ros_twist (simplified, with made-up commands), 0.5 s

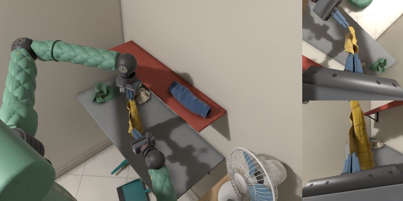R 537 292 207, 8 99 -15, 100 -7 2, 2. L 579 377 353, 1 -1 -100, -50 86 -1, 2. Base. Camera 208 -330 1164, 39 57 -72, 82 -57 0

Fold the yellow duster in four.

right_twist: {linear: {x: 0.006, y: -0.049, z: 0.028}, angular: {x: -0.33, y: -0.05, z: 0.21}}
right_gripper: {position: 0.000}
left_twist: {linear: {x: -0.020, y: 0.007, z: -0.018}, angular: {x: -0.02, y: -0.07, z: -0.69}}
left_gripper: {position: 0.000}
cmd_vel: {linear: {x: 0.000, y: 0.000}, angular: {z: 0.000}}
